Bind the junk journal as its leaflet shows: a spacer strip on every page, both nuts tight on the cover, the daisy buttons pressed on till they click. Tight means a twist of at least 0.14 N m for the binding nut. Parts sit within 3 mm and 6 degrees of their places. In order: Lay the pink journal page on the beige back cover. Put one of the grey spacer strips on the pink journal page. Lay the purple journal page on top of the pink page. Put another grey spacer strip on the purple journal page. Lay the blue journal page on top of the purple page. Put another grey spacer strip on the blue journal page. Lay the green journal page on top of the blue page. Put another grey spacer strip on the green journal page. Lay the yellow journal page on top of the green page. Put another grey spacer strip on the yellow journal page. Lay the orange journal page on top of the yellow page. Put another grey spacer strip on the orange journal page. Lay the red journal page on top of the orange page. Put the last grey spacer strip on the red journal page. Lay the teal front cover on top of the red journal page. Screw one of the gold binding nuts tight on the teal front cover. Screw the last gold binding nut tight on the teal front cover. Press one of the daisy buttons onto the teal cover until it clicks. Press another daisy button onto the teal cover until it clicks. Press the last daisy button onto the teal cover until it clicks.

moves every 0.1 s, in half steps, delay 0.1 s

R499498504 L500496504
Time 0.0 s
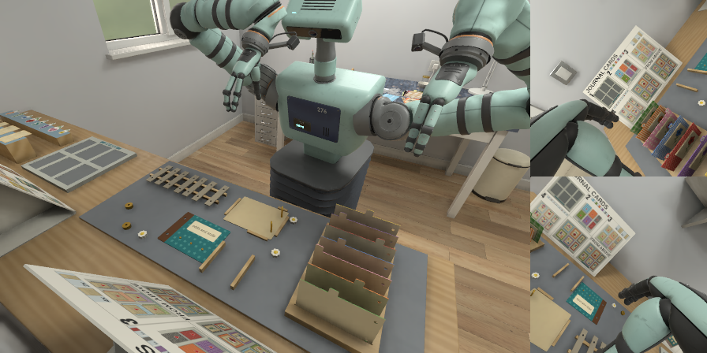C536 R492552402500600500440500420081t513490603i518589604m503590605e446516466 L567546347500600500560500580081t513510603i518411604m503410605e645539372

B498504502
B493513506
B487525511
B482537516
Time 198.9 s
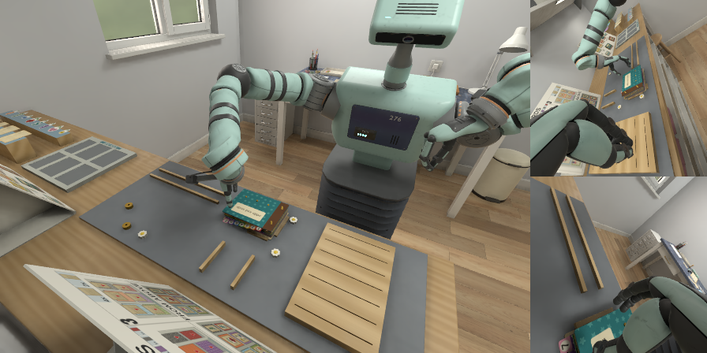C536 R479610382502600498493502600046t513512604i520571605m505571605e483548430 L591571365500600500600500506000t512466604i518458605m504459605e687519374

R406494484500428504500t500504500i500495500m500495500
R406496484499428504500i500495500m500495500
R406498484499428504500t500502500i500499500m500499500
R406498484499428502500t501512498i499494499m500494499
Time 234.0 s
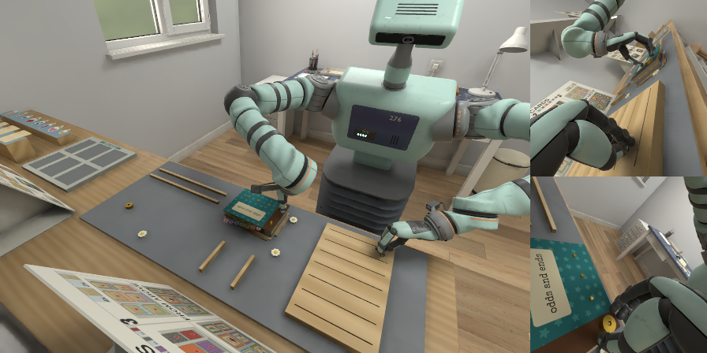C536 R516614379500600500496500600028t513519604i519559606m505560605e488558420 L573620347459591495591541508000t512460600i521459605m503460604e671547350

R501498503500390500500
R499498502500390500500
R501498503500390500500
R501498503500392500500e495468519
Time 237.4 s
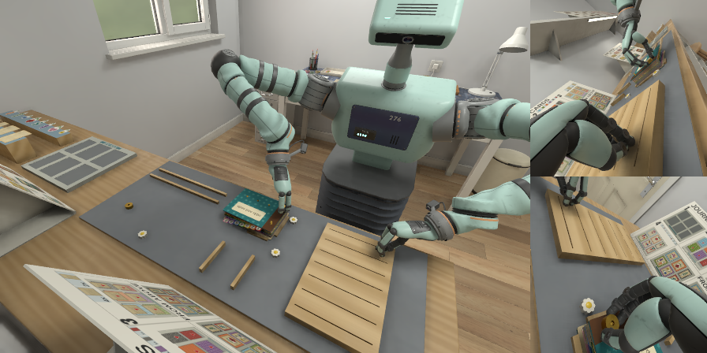C536 R516616380500600501498501400013t512526604i521551605m504551604e474544457 L573620347459591495591541508000t512460600i521459605m503460604e671547350

R501500498499610502500t504516495m501494498
R500500500499612502500t504516495i498493498m501495498
R500500500499612502500t504515495i498494498m500495498
R500500500501610503500t504514496m500496498
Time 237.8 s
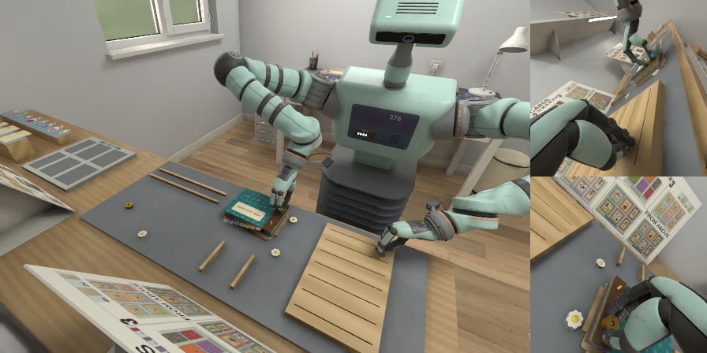C536 R516616380501600500425501434013t511525604i520550605m505551604e480542439 L573620347459591495591541508000t512460600i521459605m503460604e671547350

R502500501501610503500
R502500501499612502500
R499500502500612500500m499494498
R501500503502610501500t503515495m499493497
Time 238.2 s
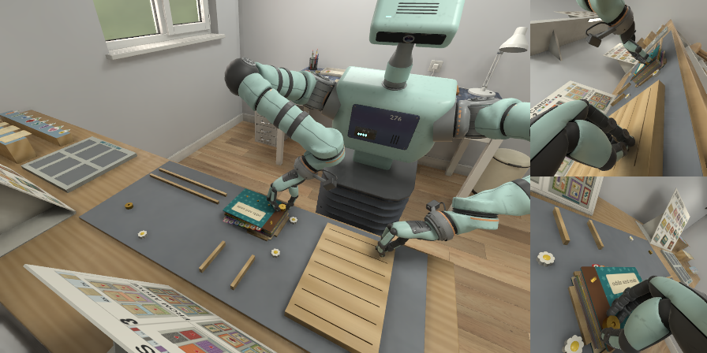C536 R516616379500600499401500510014t513525604i520550605m506553604e489543423 L573620347459591495591541508000t512460600i521459605m503460604e671547350

R501500503502610501500
R502500501500610500500i499493498m500492497
R501500503500610500500t502515495i498492497
R501500503500610500500t502515495i498491497e481562506
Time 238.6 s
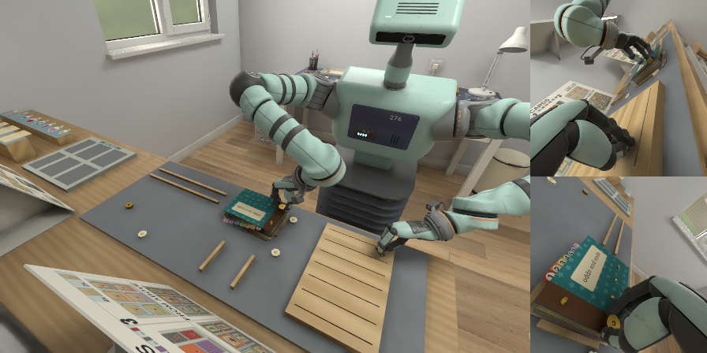C536 R516616379500600500441500581013t513527604i520551605m505553604e492550417 L573620347459591495591541508000t512460600i521459605m503460604e671547350

R502500501500610500500t502514495i498492497
R502500501501610498500
R502500501501610498500t501513496
R502500501500612500500e469600548
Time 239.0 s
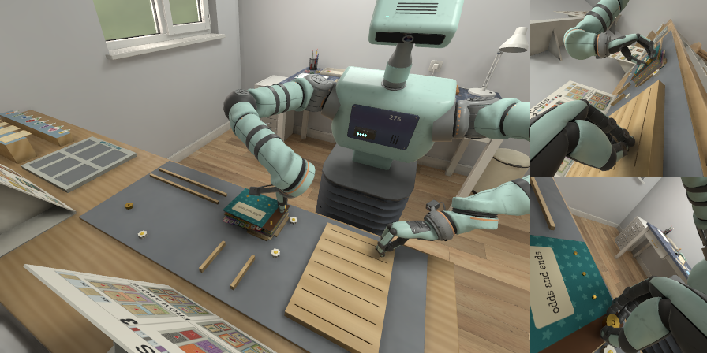C536 R516616380500600500519500598013t514527604i521552605m505553605e486564421 L573620347459591495591541508000t512460601i521459605m503460604e671547350

R502500501500610500500
R502502501498610499500
R502500501498610499500
R500500500501612498500e502600563
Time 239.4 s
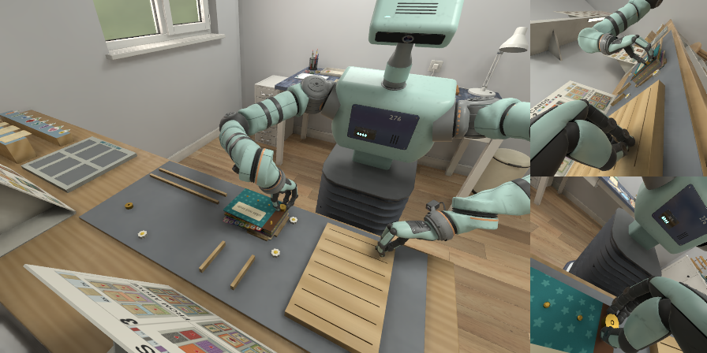C536 R516616380499600499585501552013t514526604i520552605m505552604e480585433 L573620347459591495591541508000t512460601i521459605m503460604e671547350

R500500500501612498500m500495497
R502500501501610498500
R502500501499610497500e526580550
R500500500499610497500t502515495m500494498
